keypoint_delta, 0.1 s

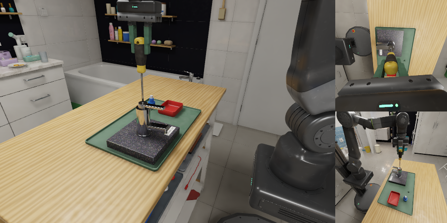R -76 91 558, -1 100 0, -94 -1 34, 31. Base. Camera 419, 1 47 88, 100 -3 0

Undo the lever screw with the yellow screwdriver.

R500503500494499523508499476 B500500500
